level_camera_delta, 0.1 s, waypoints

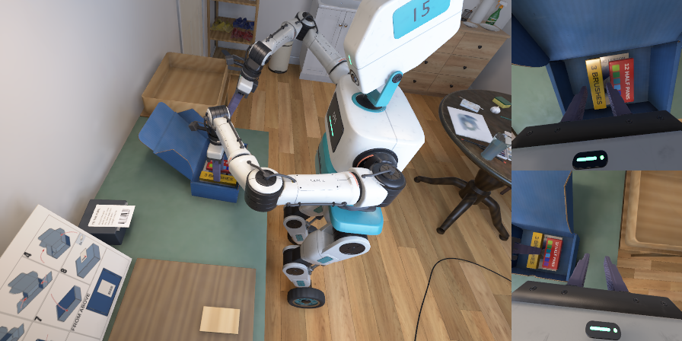R -27 654 901, -34 94 3, 9 0 100, 36. L -51 771 666, 1 100 0, 13 0 99, 46. Base. Camera 826, 8 74 66, 99 -11 0

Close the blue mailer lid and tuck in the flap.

R492496493500500500500 L502426487500500500501 B501500500
